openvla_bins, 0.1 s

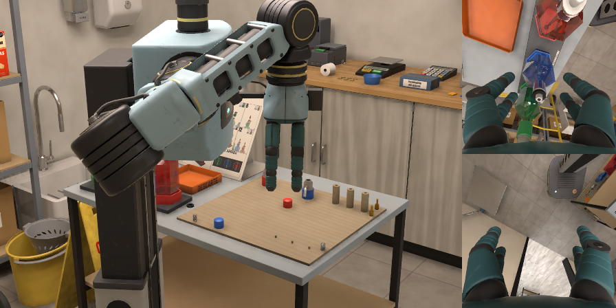R 83 19 1010, 1 94 33, 10 -33 94, 112, tips 19 -66 131, 19 66 131, -19 66 131, -19 -66 131. L -297 -71 2080, -5 93 35, -31 32 -90, 73, tips 18 44 131, 19 -44 131, -19 -44 131, -19 44 131. Base. Camera 839, -1 -94 -33

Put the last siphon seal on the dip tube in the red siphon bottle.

128 128 128 128 128 128 255 128 128 128 128 128 128 128 128 128 128 128 128 128 128 128 128 128 128 167 128 128 128 128 128 128 128 128 128 128 128 128 128 128 128
